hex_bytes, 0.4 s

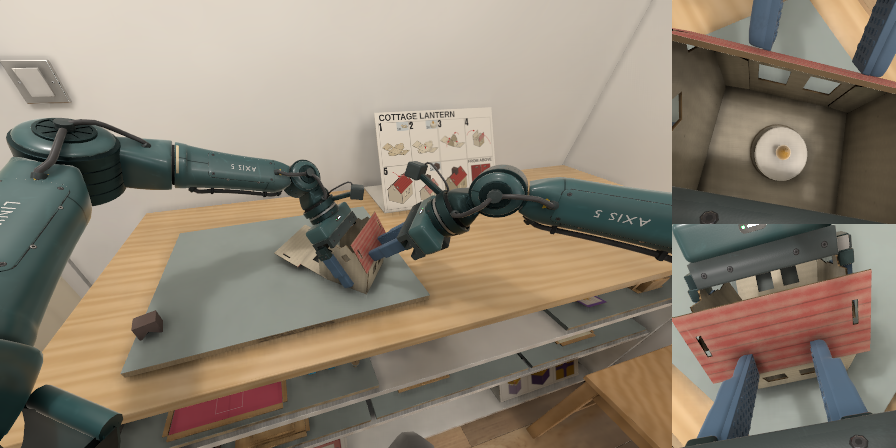R 86 292 354, -62 72 32, 46 0 89, 40. L 46 353 375, 55 79 -28, -45 0 -89, 107. Base. Camera 394, 0 56 83, 100 0 0

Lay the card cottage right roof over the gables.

84780A85D800800800A28800800800800800800070800800800
